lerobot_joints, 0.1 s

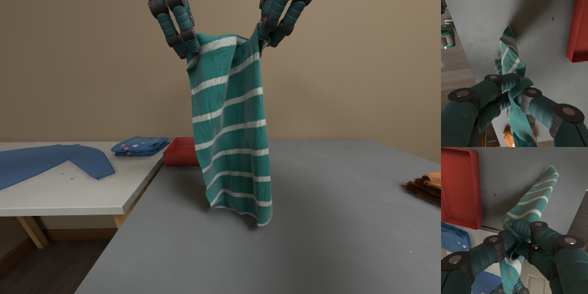R joints 98 52 -53 98 97 -95 -122, 472 -74 1159, 21 22 -95, -95 -17 -25, 0, tips 0 -7 145, 12 6 147, -12 3 147. L joints 116 54 -84 92 -61 77 53, 468 51 1142, 7 -25 -97, 99 -13 10, 0, tips 0 4 146, 12 -3 147, -12 -5 148. Torso joints 486. Base. Head 0 22. Camera 201 0 1081, 93 0 -37, 0 -100 0
{"right_j1.pos": 98.2, "right_j2.pos": 52.3, "right_j3.pos": -53.2, "right_j4.pos": 98.2, "right_j5.pos": 97.0, "right_j6.pos": -94.7, "right_j7.pos": -121.7, "right_grip.pos": 0, "right_thumb_x.pos": 0.0, "right_thumb_y.pos": -6.9, "right_thumb_z.pos": 144.6, "right_index_x.pos": 11.5, "right_index_y.pos": 5.7, "right_index_z.pos": 146.6, "right_middle_x.pos": -11.5, "right_middle_y.pos": 3.2, "right_middle_z.pos": 146.6, "left_j1.pos": 116.4, "left_j2.pos": 53.9, "left_j3.pos": -83.7, "left_j4.pos": 91.7, "left_j5.pos": -61.2, "left_j6.pos": 77.4, "left_j7.pos": 53.4, "left_grip.pos": 0, "left_thumb_x.pos": 0.0, "left_thumb_y.pos": 4.5, "left_thumb_z.pos": 145.9, "left_index_x.pos": 11.5, "left_index_y.pos": -2.9, "left_index_z.pos": 146.5, "left_middle_x.pos": -11.5, "left_middle_y.pos": -5.2, "left_middle_z.pos": 148.1, "t1.pos": 486.1, "forward.pos": 0.0, "left.pos": 0.0, "turn_left.pos": 0.0, "pan.pos": -0.1, "tilt.pos": 21.9}

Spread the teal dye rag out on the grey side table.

{"right_j1.pos": 98.4, "right_j2.pos": 52.5, "right_j3.pos": -53.3, "right_j4.pos": 98.9, "right_j5.pos": 96.5, "right_j6.pos": -94.5, "right_j7.pos": -116.2, "right_grip.pos": 0, "right_thumb_x.pos": 0.0, "right_thumb_y.pos": 23.4, "right_thumb_z.pos": 124.2, "right_index_x.pos": 11.5, "right_index_y.pos": -19.6, "right_index_z.pos": 131.7, "right_middle_x.pos": -11.5, "right_middle_y.pos": -21.8, "right_middle_z.pos": 131.2, "left_j1.pos": 120.0, "left_j2.pos": 54.7, "left_j3.pos": -85.5, "left_j4.pos": 94.8, "left_j5.pos": -64.2, "left_j6.pos": 77.5, "left_j7.pos": 61.9, "left_grip.pos": 0, "left_thumb_x.pos": 0.0, "left_thumb_y.pos": -28.8, "left_thumb_z.pos": 122.6, "left_index_x.pos": 11.5, "left_index_y.pos": 23.2, "left_index_z.pos": 131.2, "left_middle_x.pos": -11.5, "left_middle_y.pos": 23.8, "left_middle_z.pos": 130.8, "t1.pos": 486.1, "forward.pos": 0.1, "left.pos": -0.1, "turn_left.pos": 0.0, "pan.pos": -0.1, "tilt.pos": 21.9}
